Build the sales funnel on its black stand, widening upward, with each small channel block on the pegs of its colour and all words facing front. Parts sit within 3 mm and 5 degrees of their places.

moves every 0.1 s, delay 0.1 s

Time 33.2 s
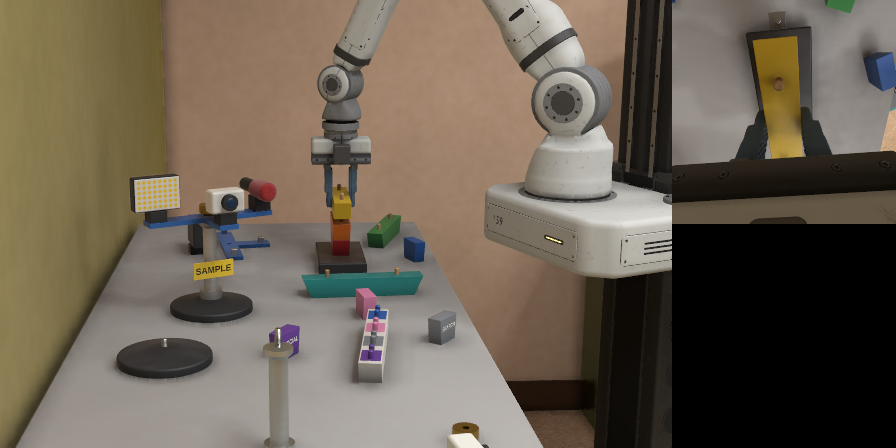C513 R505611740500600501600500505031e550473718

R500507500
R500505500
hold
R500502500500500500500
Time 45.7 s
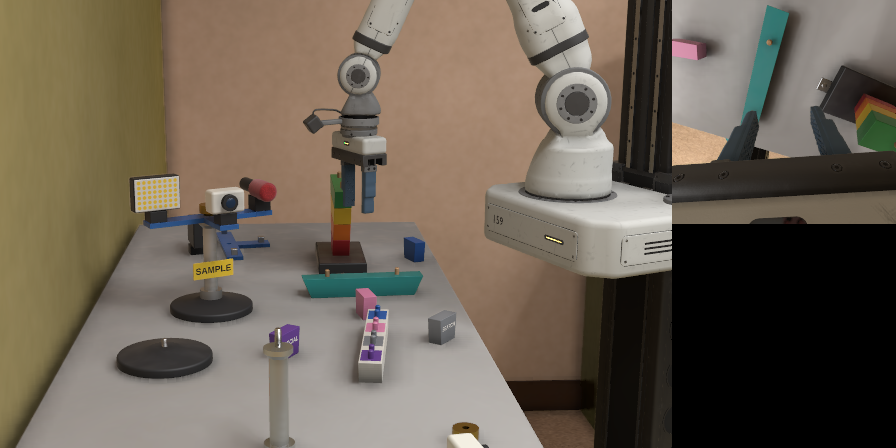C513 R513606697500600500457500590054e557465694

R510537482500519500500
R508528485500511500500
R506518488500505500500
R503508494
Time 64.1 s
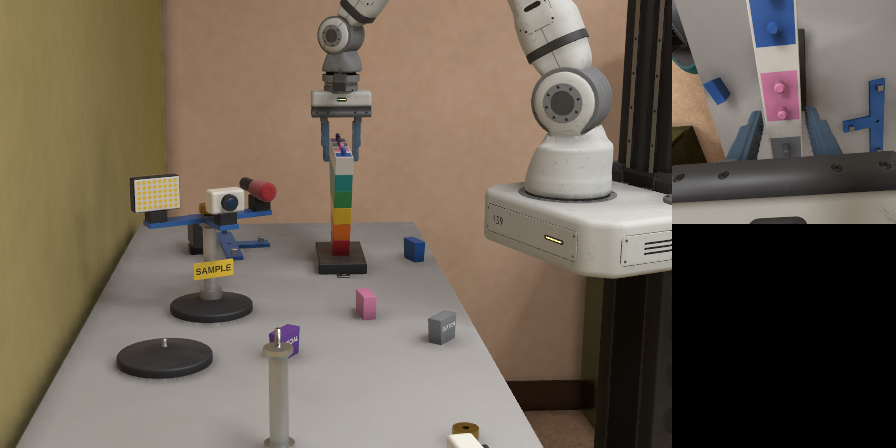C513 R505589741500600499400500494048e563464712

hold
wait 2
R500493500
R500487500
R500482498
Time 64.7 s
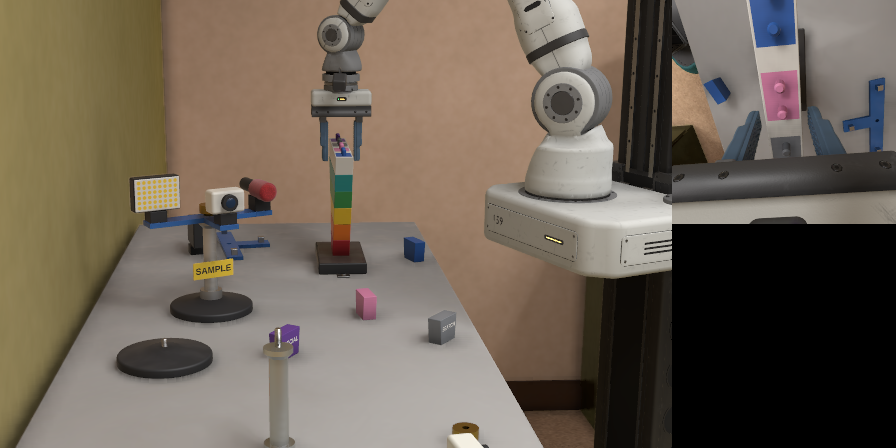C513 R505589741500600499400500494048e564464711

R500481493500500500496
R501480481
R501480468500499500500
R502482454500498500500
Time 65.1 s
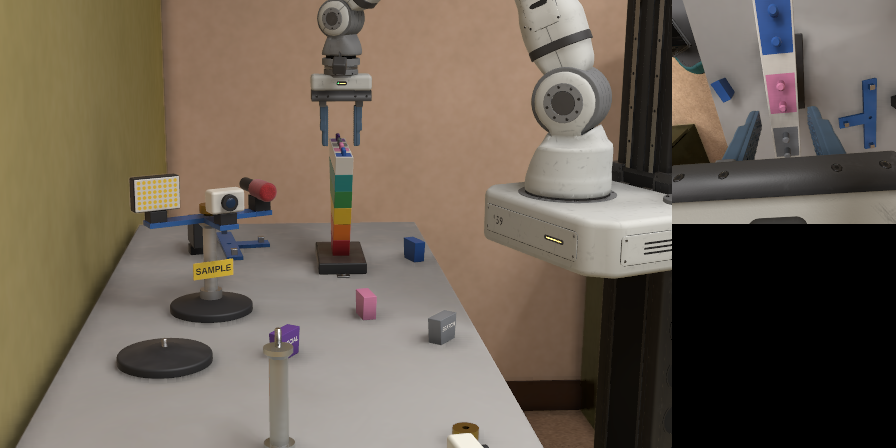C513 R505580737500600499400500494044e569461707

R504487444500497500500
R505497439500496500500
R506507438500496500500
R506519441499496499500
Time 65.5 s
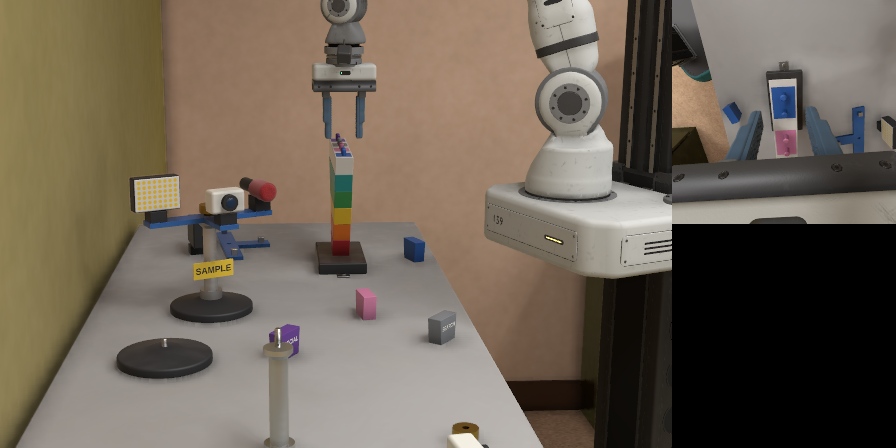C513 R507575715500600500400500490044e577457698

R507529445499495500500
R508538449499495500500
R508543453499495500500
R507548457499495500500
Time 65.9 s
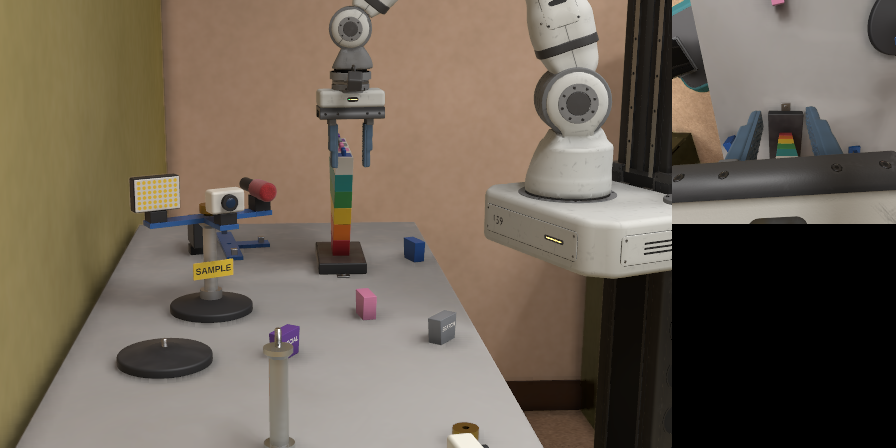C513 R510586692500600500401500484044e572458691

R507550460499496500500
R508550460499496500500
R508547459500497500500
R507541460500498500500
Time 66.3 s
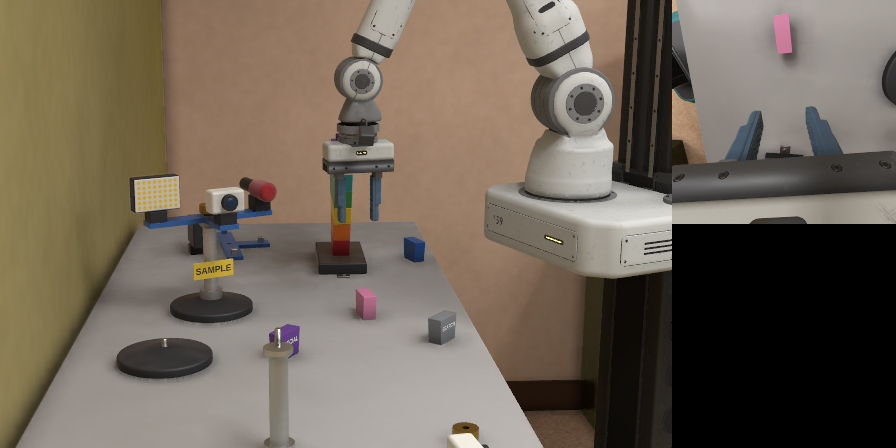C513 R513606674500600500403500477044e556465683

R506533463
R505521472499499500500
R503512482
R501505492
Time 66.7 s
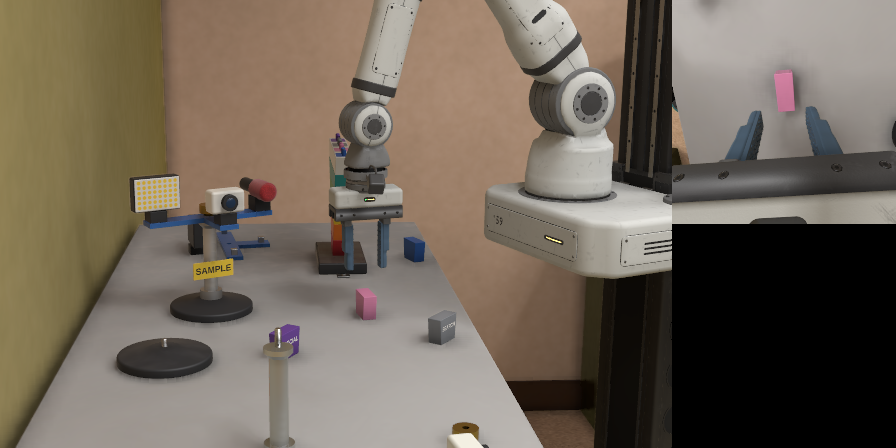C513 R515620659501600500403501475044e546474671

hold
R500500500
hold
R500501500
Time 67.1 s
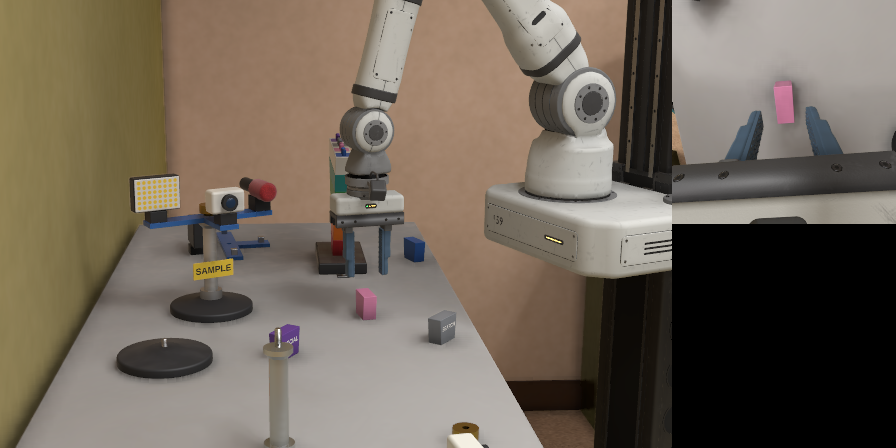C513 R516621657500600500403500475044e545475669

R500505501
R500511501
R500518501
R499523501
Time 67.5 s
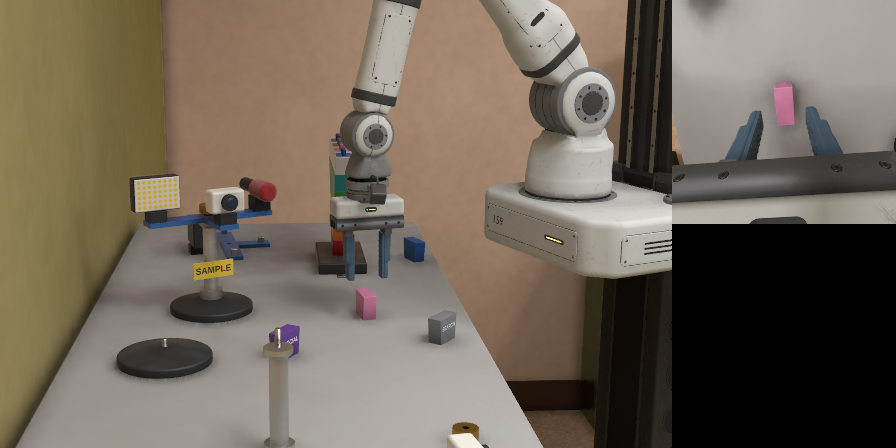C513 R516624657501600500403500475044e543477669

R499523501
R500519500500500501460
R500514500500500501460
R500509500500500500460
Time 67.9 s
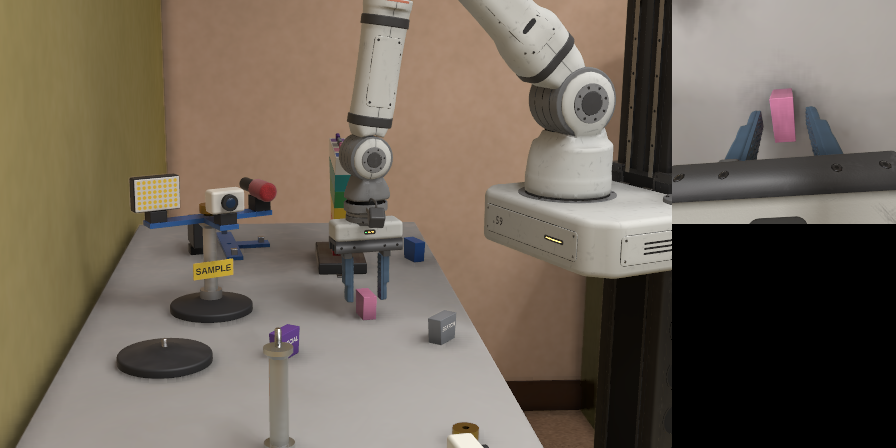C513 R515633657500600500403500475041e536484666

R500504500
hold
hold
hold
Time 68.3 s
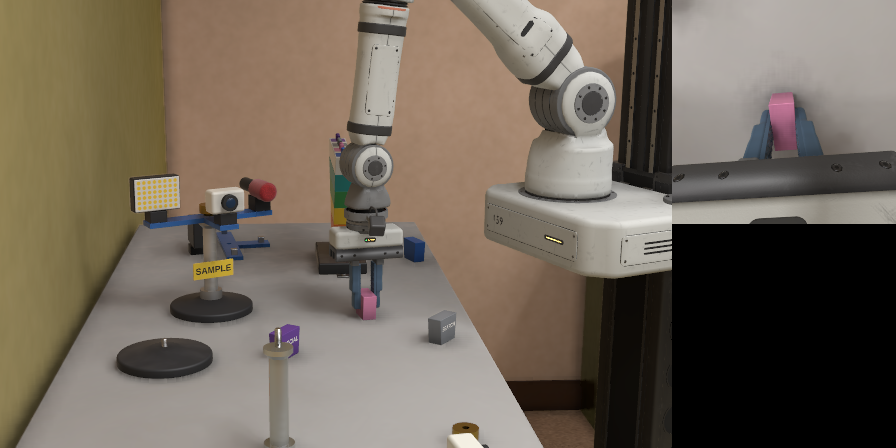C513 R515635657500600500403500475021e534485665

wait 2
R500494500
R500486501
R501481504
R502479509
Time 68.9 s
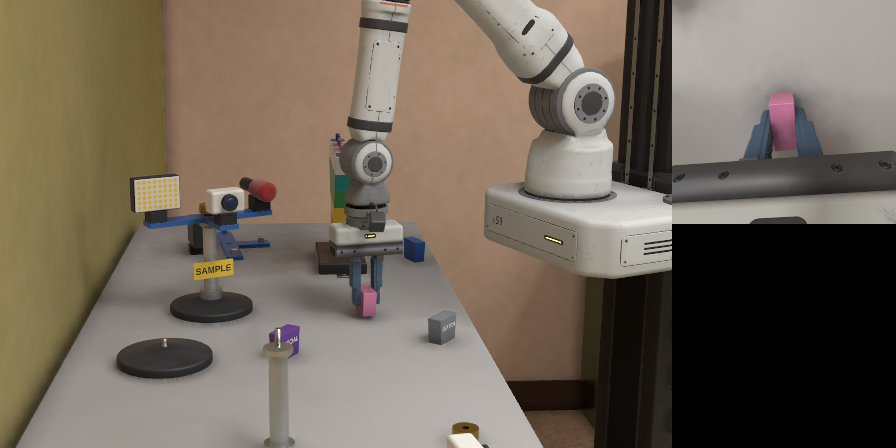C513 R515633657500600500403500475021e536483666

R503474520
R505468532
R507462542500501500500
R508459547500502500500
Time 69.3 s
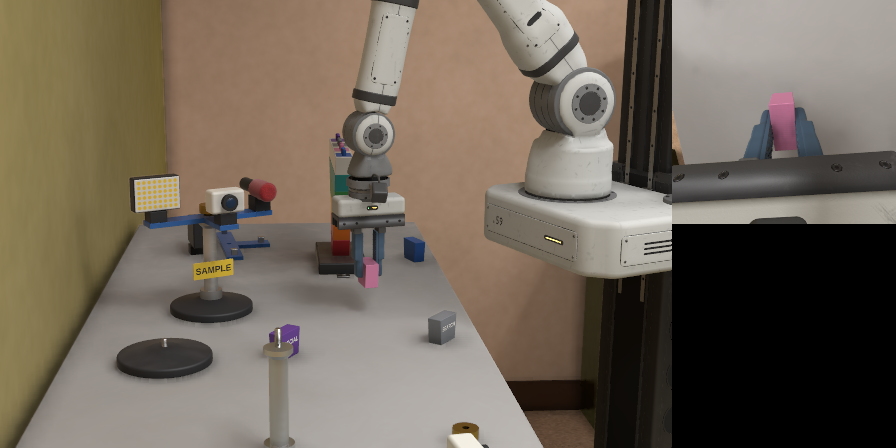C513 R516624663500600500403500475021e544474674

R509458550500504500500
R509458551501505500500
R508459552501506500500
R508460552501506499500
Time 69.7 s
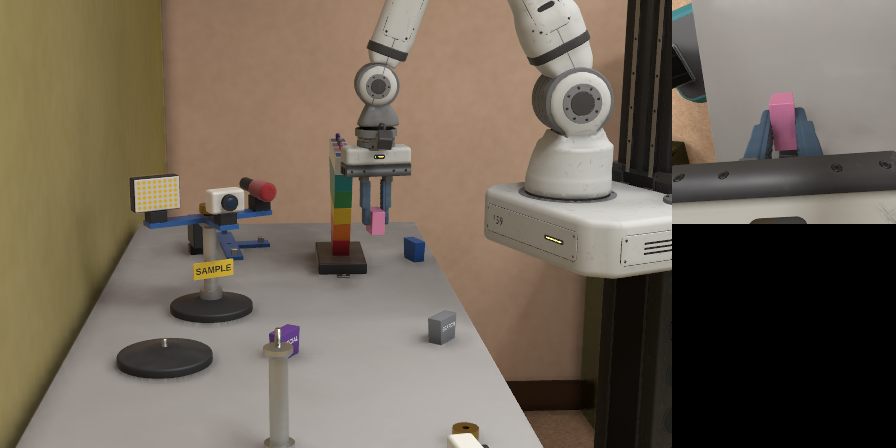C513 R520604686500600499402499480021e562462689

R507461553501506499500
R504462554501506500500
R499465555501505500500
R493467555501505499500
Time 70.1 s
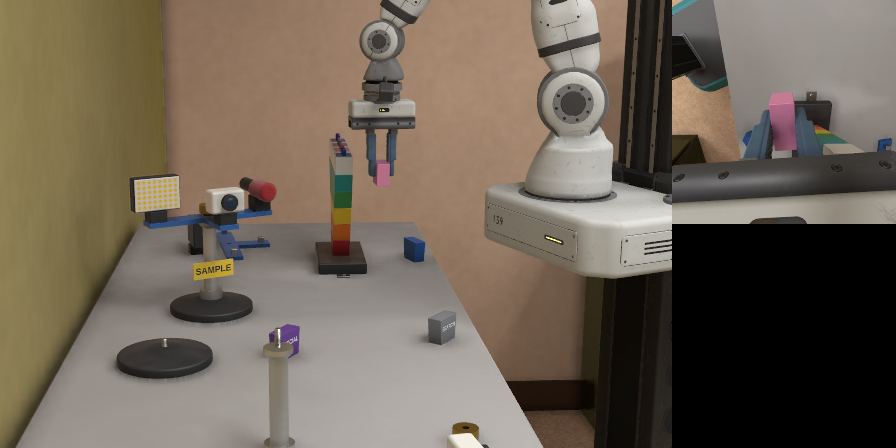C513 R523588708499600499401499488021e580456696

R487470551501504499500
R484473543501503500500
R487480530
R492487518
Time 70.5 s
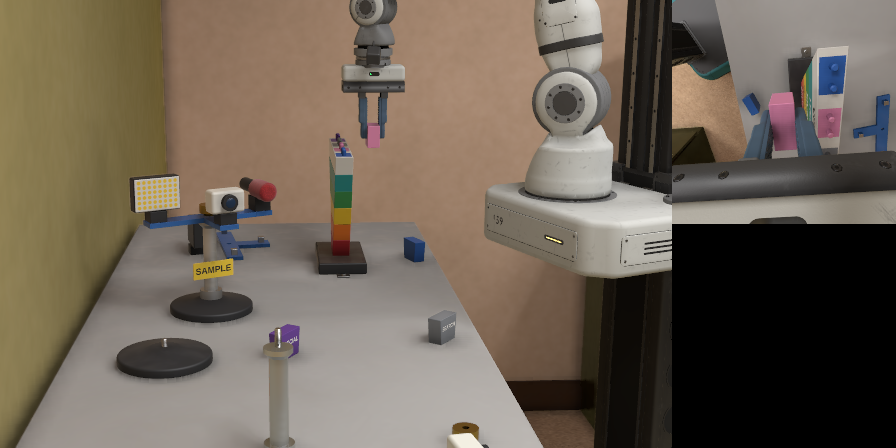C513 R519575729500600499400500494021e584456700

R496494508
R499498503
hold
hold
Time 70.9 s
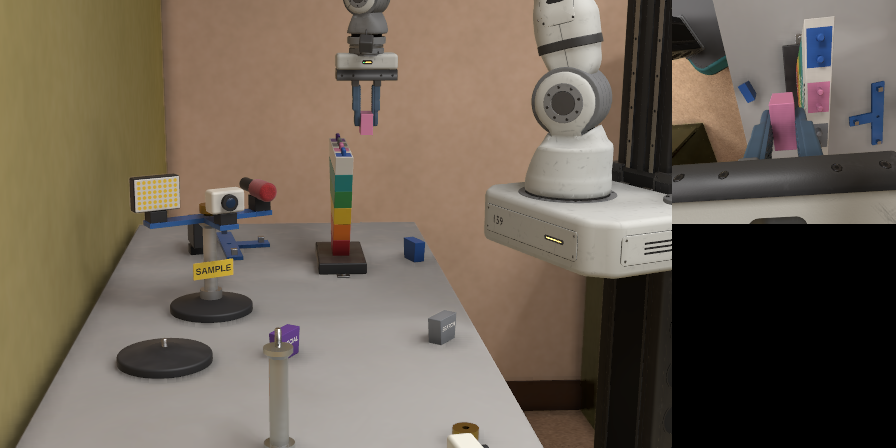C513 R517571734500600500400500495021e583456701

R495500499
R489501499
R483502499
R479503499
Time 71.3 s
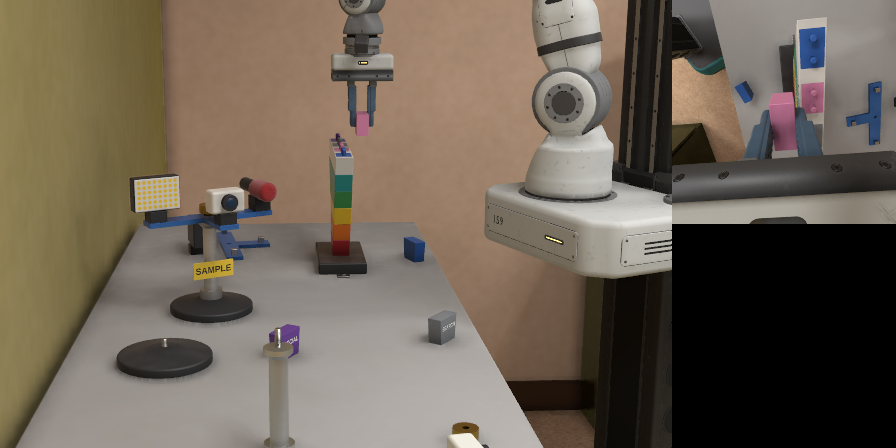C513 R514572733500600500400500494021e582457701

R481505499
R484506500
R490505500
R495505500
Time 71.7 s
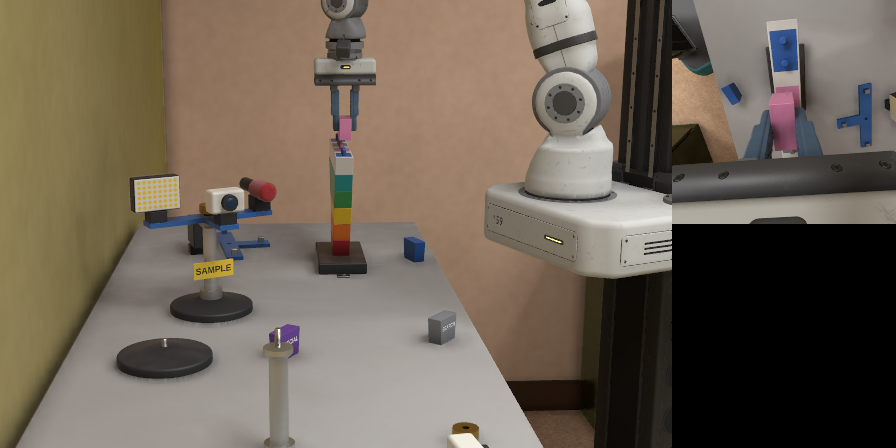C513 R506574733500600500400500494021e575459703

R498505500
R499506500
R500507500
R501508500
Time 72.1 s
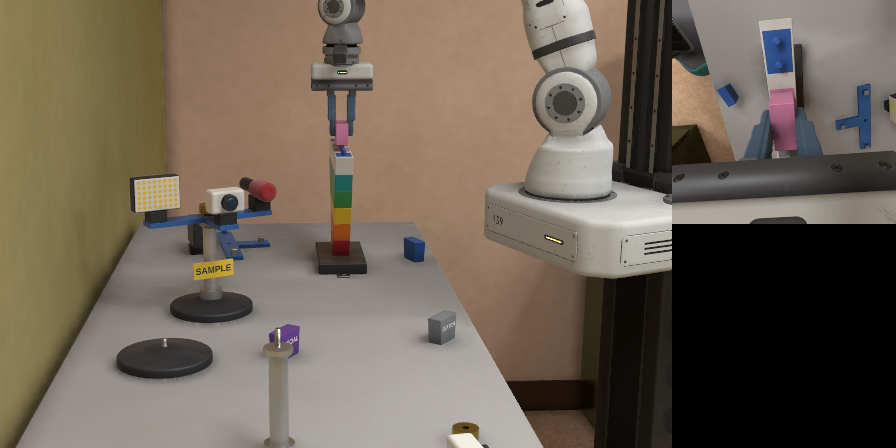C513 R505576733500600500400500495021e573459704

R501507500
R500505500
R500503500
hold
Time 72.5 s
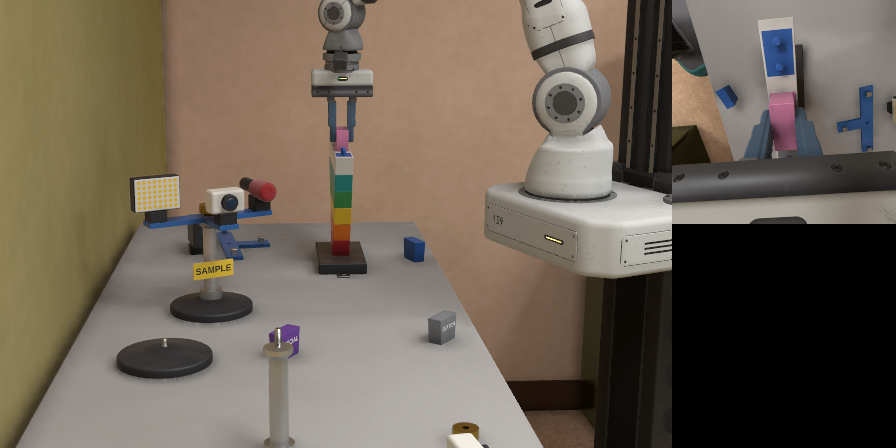C513 R505579733500600500400500495021e571460705

hold
R500501500500500500517
hold
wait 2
R500500500
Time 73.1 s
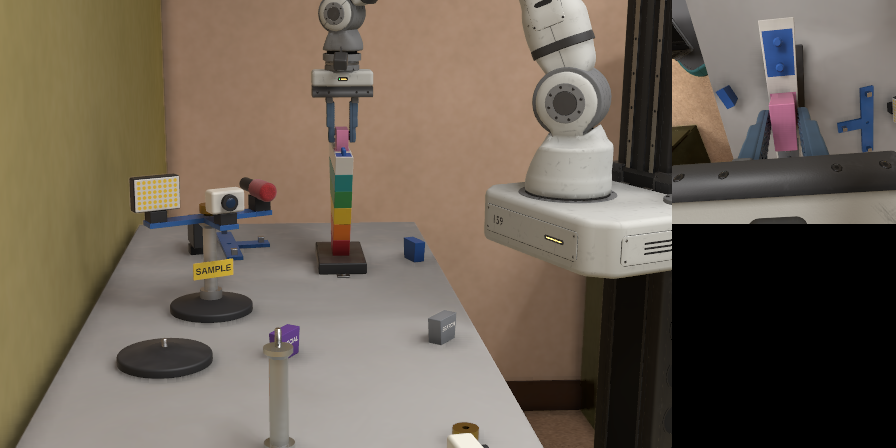C513 R505579733500600500400500494032e571460705

hold
hold
hold
R500492500
R500485499
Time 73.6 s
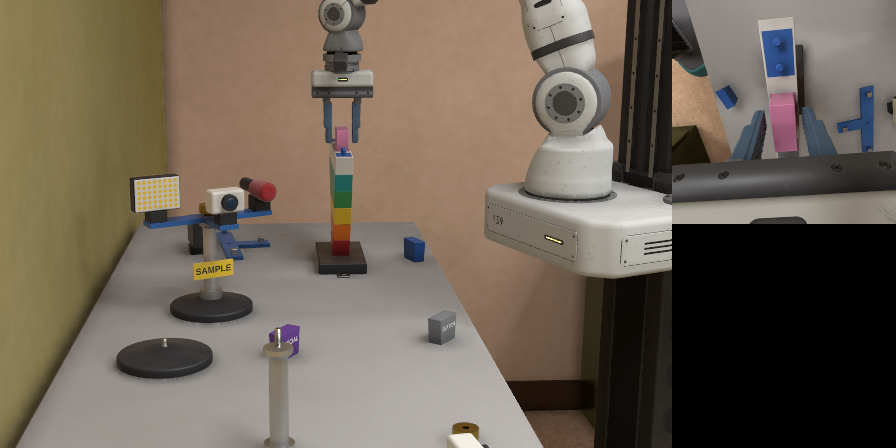C513 R506579733500600500400500495038e571460705

R500480496
R500481489500500500506
R502486473500501500500
R506493456500503499500
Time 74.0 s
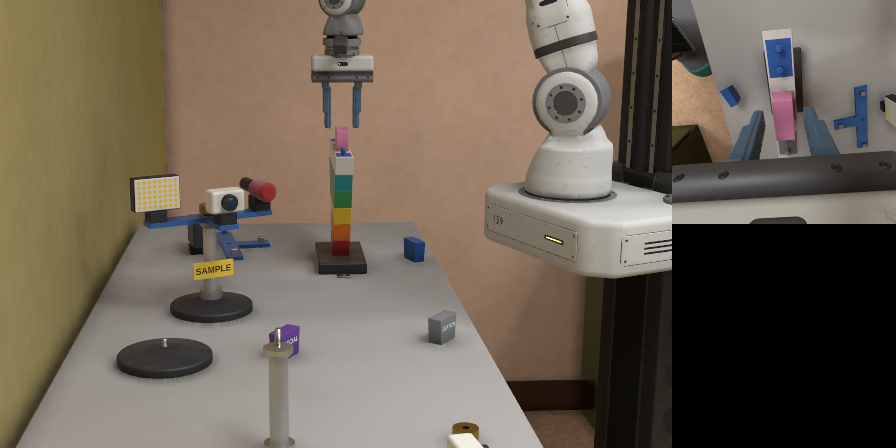C513 R505571730499600500400499495044e575458703

R511504444500506499500
R515515440500508500500
R518523441499510500500
R520527444499512500500
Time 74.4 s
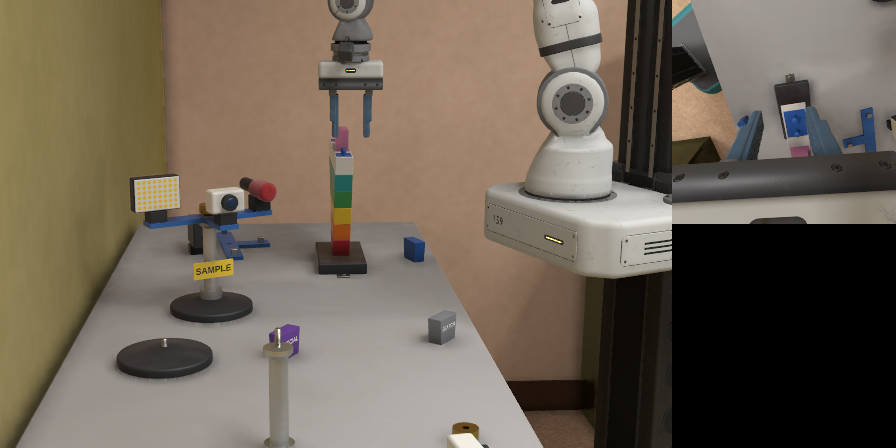C513 R510574706500600501400500504044e581456695

R521530446499513500500
R522533447499513500500
R523534447499513500500
R522534448499513500500
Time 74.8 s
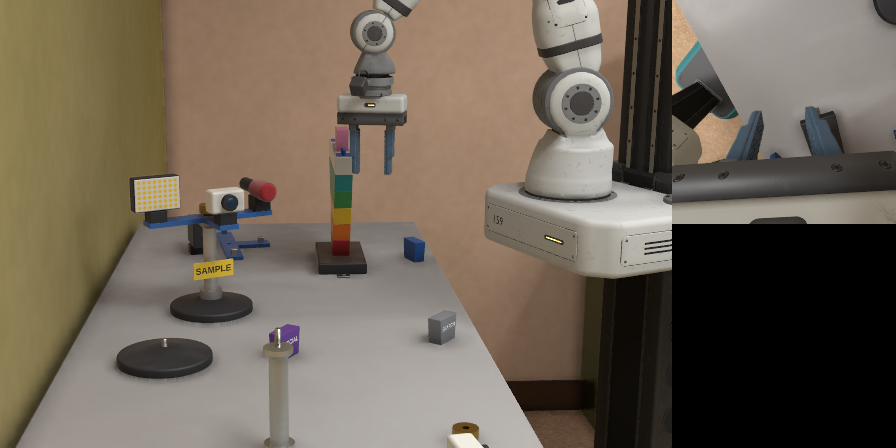C513 R519587684500600500403500522044e579457690

R523534448500513500500
R523535448500513500500
R523534448499513500500
R523534448499513500500
